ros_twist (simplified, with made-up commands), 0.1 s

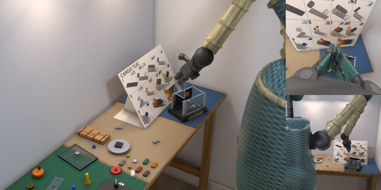R 651 -437 218, 59 -23 -77, -35 -94 1, 2. Base. Camera -68 1049 1116, 45 -73 -52, -85 -53 0

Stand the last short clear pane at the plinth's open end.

twist: {linear: {x: 0.003, y: -0.002, z: -0.050}, angular: {x: 0.00, y: 0.00, z: 0.00}}
gripper: {position: 0.000}
cmd_vel: {linear: {x: 0.000, y: 0.000}, angular: {z: 0.00}}
